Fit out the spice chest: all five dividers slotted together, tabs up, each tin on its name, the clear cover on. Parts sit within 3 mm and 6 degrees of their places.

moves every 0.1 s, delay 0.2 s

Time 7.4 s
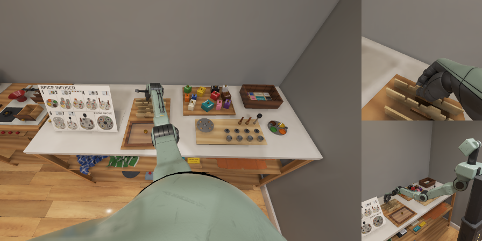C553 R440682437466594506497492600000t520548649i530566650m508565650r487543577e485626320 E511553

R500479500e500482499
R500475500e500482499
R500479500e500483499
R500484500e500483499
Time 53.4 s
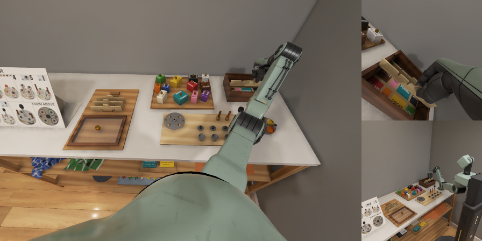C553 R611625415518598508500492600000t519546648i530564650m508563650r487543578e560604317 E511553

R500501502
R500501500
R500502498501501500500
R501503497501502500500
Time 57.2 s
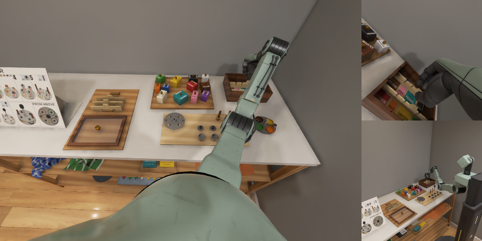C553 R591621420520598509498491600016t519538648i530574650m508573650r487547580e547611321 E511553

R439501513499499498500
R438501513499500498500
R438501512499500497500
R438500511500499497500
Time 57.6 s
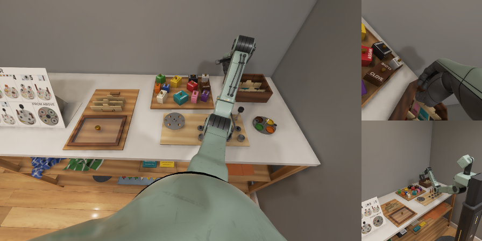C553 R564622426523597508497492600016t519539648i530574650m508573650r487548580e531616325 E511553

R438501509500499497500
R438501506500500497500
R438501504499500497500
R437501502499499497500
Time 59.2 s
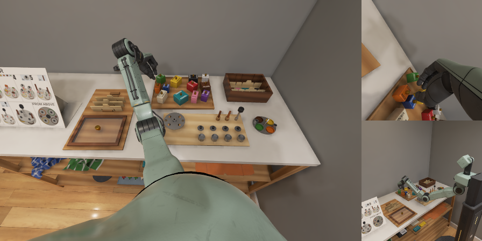C553 R455623420542591507494495600016t519539648i530574650m508573650r487548580e465617320 E511553

R442500478499499498500
R442501479500500497500
R442501479
R442501478500499498500
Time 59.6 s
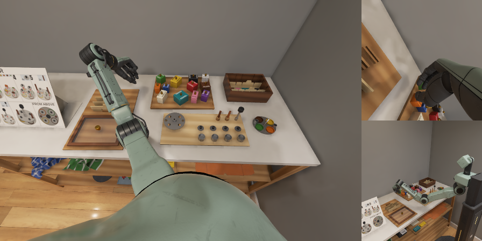C553 R429623411546589506493496600016t519539648i530574650m508573650r487548580e450611314 E511553

R444502479500499498500
R453513482
R465524486500500499500
R481529493
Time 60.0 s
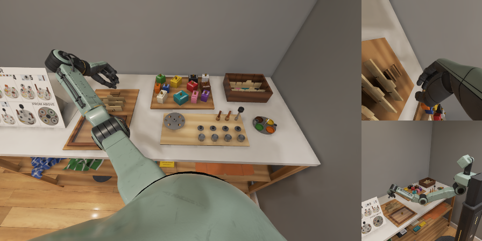C553 R404625401549587507493496600016t519539648i530574650m508573650r487548580e437602308 E511553

R494524499
R501515500
hold
hold
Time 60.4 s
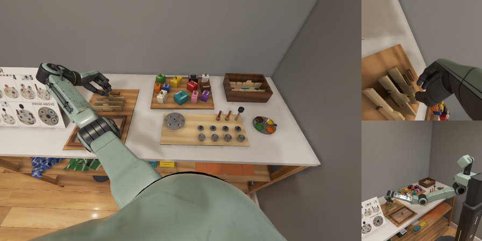C553 R397636398550586507493496600016t519539648i530574650m508573650r487548580e435602306 E511553

R500500500
R500501500i500499500m500498500
R500507501t500503500i500496500m500495500
R500513501499499500500m500495500
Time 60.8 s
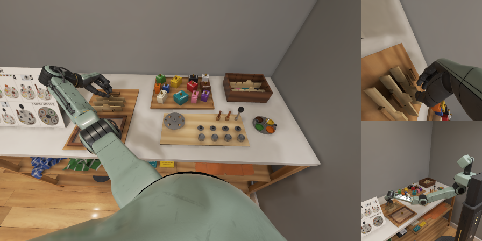C553 R397636399550587507493496600016t519539648i530574650m508573650r487548580e435602306 E511553

R500514500t500503501i500496500m500495500
R500510500t500503501i500496500m500495500
R500506500t500504500i500496500m500495500
Rt500506500i500495500m500495500
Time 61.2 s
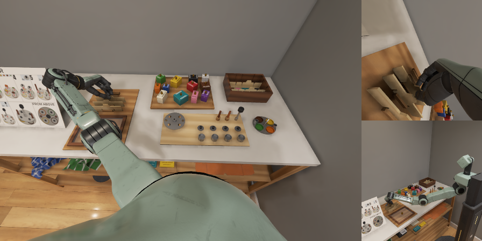C553 R397641399550587506492497600008t519541649i530569650m508567650r487548580e436604306 E511553

Rt500506500i500495500
Rt500501499i500499500m500499499
Rt501511496i499496498m499494497r500501498
Rt502521491i498491496m499490494r500500496
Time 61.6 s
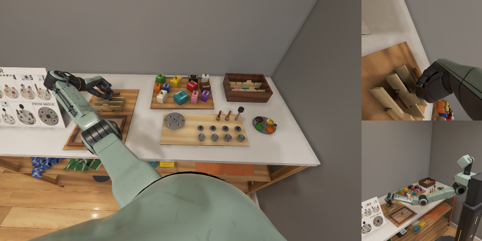C553 R397642399550587506492497600001t519544650i531565651m508564651r487548580e436604306 E511553

Rt503528488i497488494m499486492
Rm499487493r500500496
Ri498488495r500500496
Rm497487493
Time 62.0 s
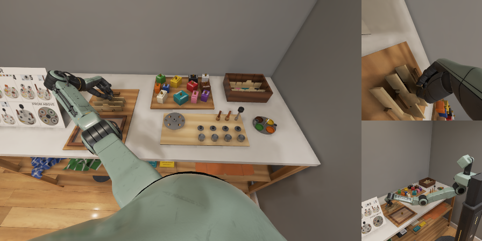C553 R397642399550587506492497600000t520546648i530565649m510563650r487548576e436604306 E511553

Rr500497501
hold
Rt503526489
Rr500497502
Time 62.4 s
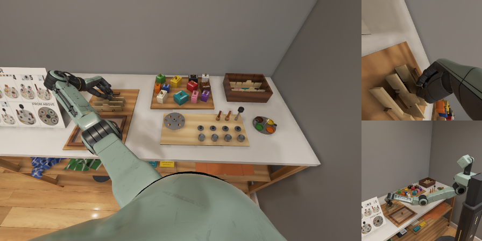C553 R397642399550587506492497600000t520547648i531564649m508563650r487545576e436604306 E511553

Ri497487495
Rr500498502
hold
hold
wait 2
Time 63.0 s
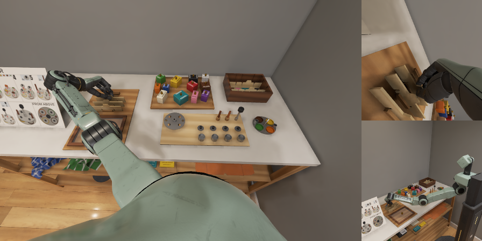C553 R397642399550587506492497600000t520547648i531564650m508563650r487543577e436604306 E511553

R501486499
R501470500
R500456500
R502449500
R510449505500495500500
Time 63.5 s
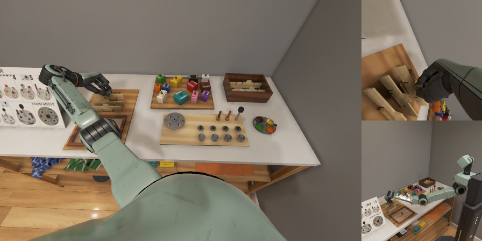C553 R397631399550587507492497600000t520546648i531564650m508563650r487543578e435600307 E511553

R521457511500490500500
R533476516500487500500
R541492521500485500500
R547501524500483499500
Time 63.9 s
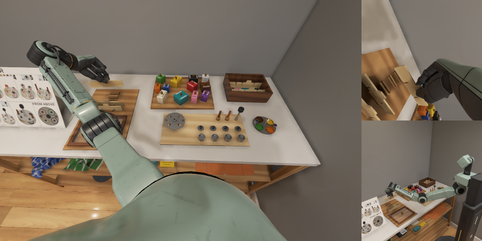C553 R405613403548587513479496598000t520547648i531564650m508563650r487543578e439602311 E511553

R551501526500480499500
R553501526500477500500
R555501525500475500500
R556501523500474500500
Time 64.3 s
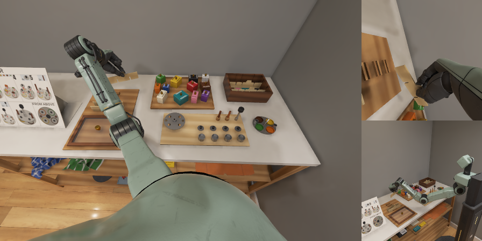C553 R427613415542586528450497587000t520547648i531564650m508563650r487543578e457614317 E511553

R557501521499473500500
R559501518499473500500
R560501516499473501500
R561501513499473501500
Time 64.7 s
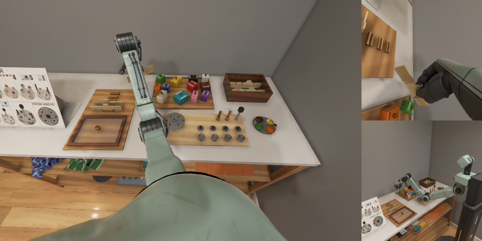C553 R454613425526586543417497555000t520547648i531564650m508563650r487543578e480619324 E511553

R562501510500473501500
R562502507499474501500
R562501505499475500500
R561500504499477500500
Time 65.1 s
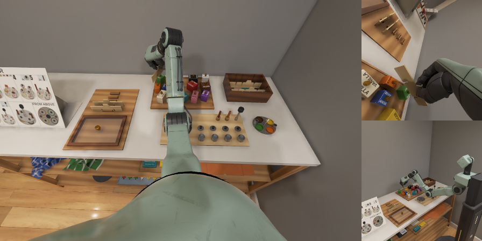C553 R477614429509586550403497522000t520547648i531564650m508563650r487543578e503614330 E511553

R558501502499480500500
R554501501499483500500
R549500501500486500500
R545500501500489500500
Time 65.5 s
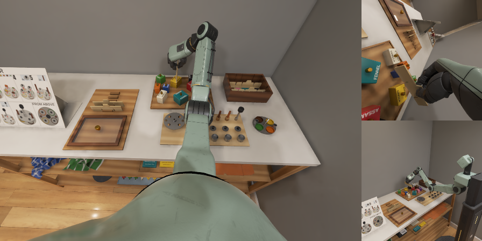C553 R502614431492587549401497490000t520547648i531564650m508563650r487543578e522601334 E511553

R537500500500492499500
R528500500500496499500
R515500500
hold
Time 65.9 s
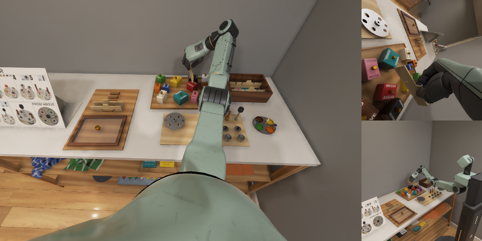C553 R518614431486586548403497478000t520547648i531564650m508563650r487543578e532589336 E511553

hold
hold
R500500500
B500500504
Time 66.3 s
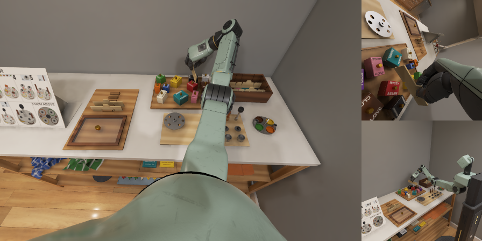C553 R520614431486586548403497478000t520547648i531564650m508563650r487543578e533588336 E511553

B500500512
B500500522
R498500501500499500500 B500500530
B500500538
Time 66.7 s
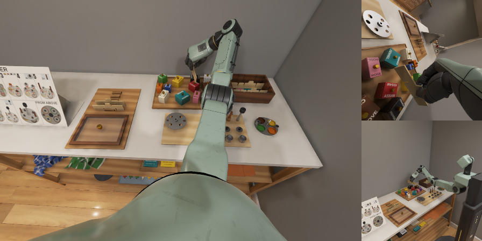C553 R520614431486586548403497478000t520547648i531564650m508563650r487543578e533588336 E511553

R499500500 B500500545
B500500551
R499500500 B500500556
R499500500 B500500560
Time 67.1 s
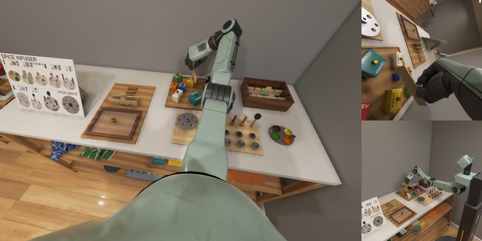C553 R519614431486586548403497477000t520547648i531564650m508563650r487543578e533587336 E511553

R499499500 B500500563
B500500565
B500500564
B500500563
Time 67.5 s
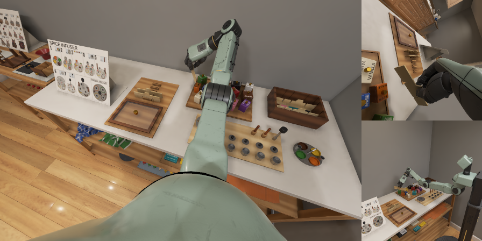C553 R519614431486586548403497477000t520547648i531564650m508563650r487543578e533587336 E511553

R500500499 B500500560
B500500556
B500500551
R501500500 B500500545
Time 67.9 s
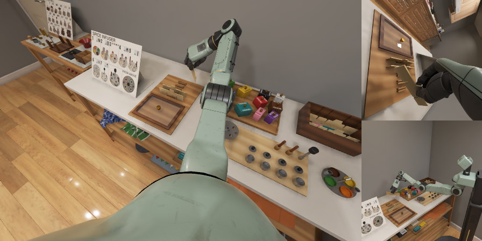C553 R519614431486586548403497477000t520547648i531564650m508563650r487543578e533588336 E511553

B500500538
B500500530
R501499500 B500500522
R502499500 B500500513
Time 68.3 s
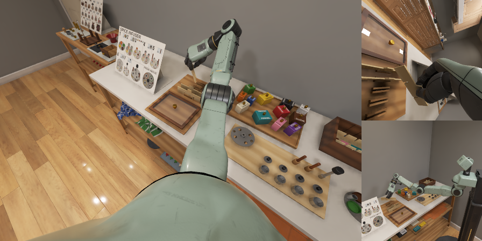C553 R519614431486586548403497477000t520547648i531564650m508563650r487543578e533587336 E511553

R503500499 B499500504
R502500499 B494500495
B485500488
B475500481
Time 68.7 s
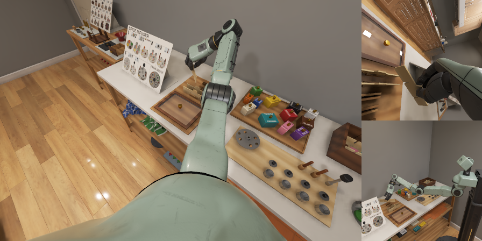C553 R520615430486587548403497477000t520547648i531564650m508563650r487543578e532587336 E511553

B466501475
B459501469
R502499499 B452502465
B447502462
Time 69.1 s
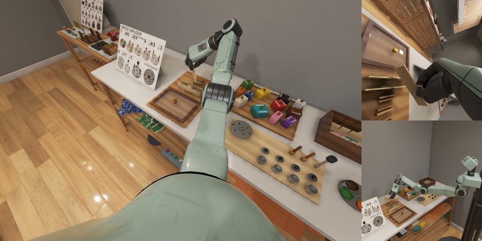C553 R520614431486586548403497477000t520547648i531564650m508563650r487543578e532587339 E511553

R501499499500501500500 B444502460
B442502459
B441502457
B442502458
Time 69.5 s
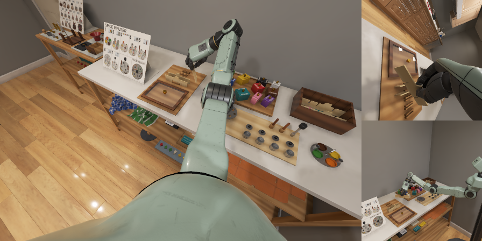C553 R520614431486587548403497478000t520547648i531564650m508563650r487543578e533587336 E511553

B444502459
R499500500 B448502462
B454502467
B461501473
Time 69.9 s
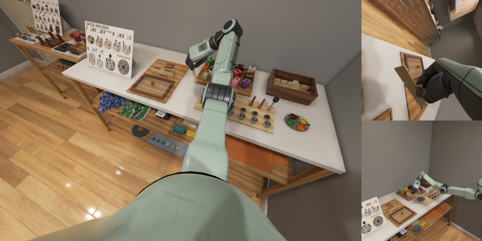C553 R520614431486586548403497478000t520547648i531564650m508563650r487543578e533587336 E511553

B469501479
B477501484
R499501501 B486501490
B497501496
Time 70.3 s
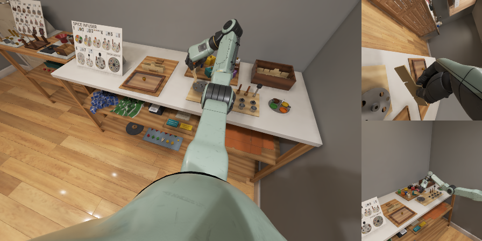C553 R520614431486586548403497478000t520547648i531564650m508563650r487543578e533588336 E511553

B507500494
B516500486
B525500476
B534499467
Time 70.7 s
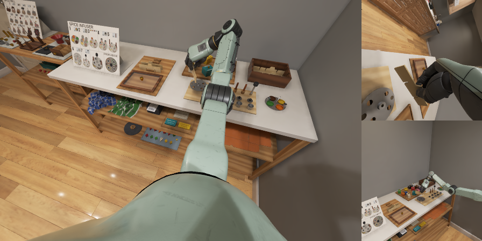C553 R520614431486586548403497478000t520547648i531564650m508563650r487543578e533588336 E511553

R502500501 B542499459
R503501502 B549498455
B554498451
B557498449
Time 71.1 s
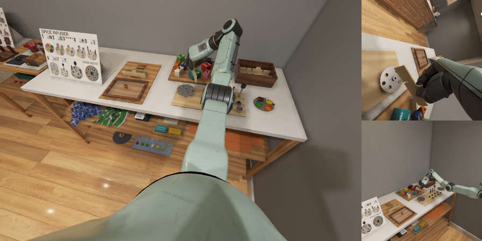C553 R520614431486587548403497478000t520547648i531564650m508563650r487543578e533587336 E511553

B558497447
B559497445
B557497448
B554497452
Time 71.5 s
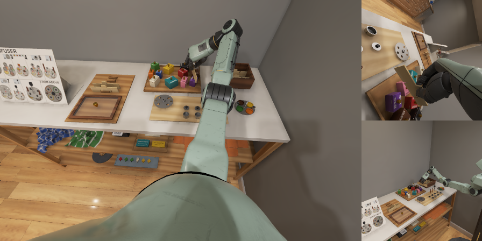C553 R520614431486587548403497478000t520547648i531564650m508563650r487543578e530587333 E511553

B550498455
B544498462
R499499499 B536498468
B528499476
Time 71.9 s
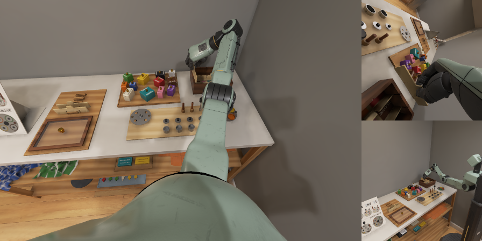C553 R520614431486587548403497478000t520547648i531564650m508563650r487543578e533587335 E511553

B518499485
R497498498 B509499493
hold
hold
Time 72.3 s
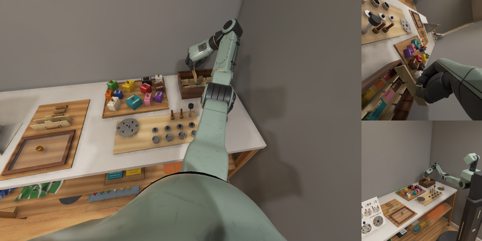C553 R520614431486587548403497478000t520547648i531564650m508563650r487543578e533587335 E511553

R500500500
hold
hold
hold
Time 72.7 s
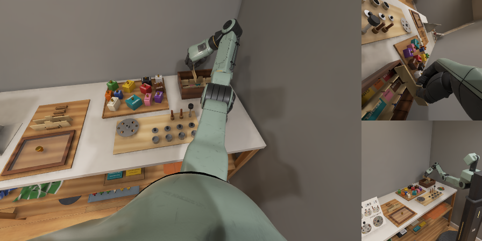C553 R520614431486587548403497478000t520547648i531564650m508563650r487543578e533587336 E511553

B500500500
E512499
E537498
E566497
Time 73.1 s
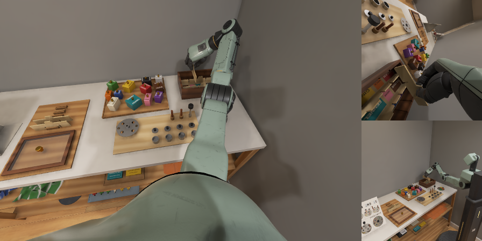C553 R522614431487587548402497479000t520547648i531564650m508563650r487543578e534587335 E512553

E582496
E576496
E551497
hold
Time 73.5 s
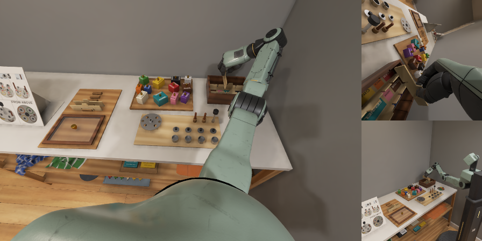C552 R588614412503587550401497512000t520547648i531564650m508563650r487543578e568588318 E531552

hold
hold
hold
hold
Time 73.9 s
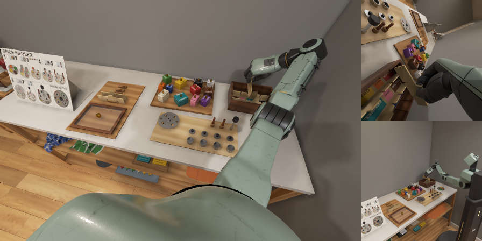C552 R598615407506587550402497518000t520547648i531564650m508563650r487543578e573588314 E535552

hold
R496503504
R492507507
R494514506500499500500
R498517502
R500511500
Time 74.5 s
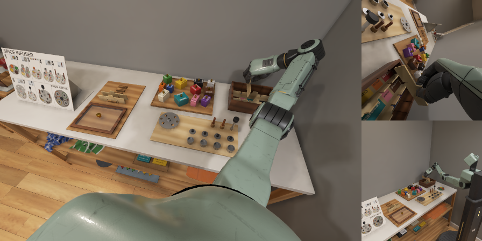C552 R596617409506587550402497518000t520547648i531564650m508563650r487543578e571589315 E535552

hold
hold
hold
R501504498502499500500
